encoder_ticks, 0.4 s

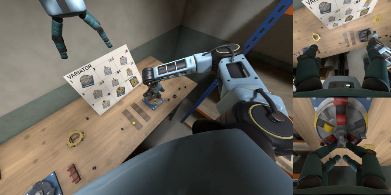R joints 86 51 -111 110 -118 86 -133, 450 -289 77, 12 -40 -91, 95 31 -1, 18, tips 19 -18 130, 19 16 131, -19 9 131, -19 -12 131. L joints 137 1 -115 59 -39 98 -39, 473 -4 454, 0 0 -100, 0 -100 0, 112, tips 19 66 131, 19 -66 131, -19 -66 131, -19 66 131. Torso joints 781. Base. Camera 117 -33 619, 49 -25 -83, -45 -89 0
3030,2631,781,3299,701,3027,536,18,19,-18,130,19,16,131,-19,9,131,-19,-12,131,3605,2062,741,2720,1599,3164,1602,112,19,66,131,19,-66,131,-19,-66,131,-19,66,131,781,0,0,2048

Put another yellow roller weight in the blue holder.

3046,2623,807,3323,741,3078,607,19,19,-20,131,19,16,131,-19,9,131,-19,-12,131,3605,2063,741,2721,1599,3164,1602,112,19,66,131,19,-66,131,-19,-66,131,-19,66,131,781,0,0,2048
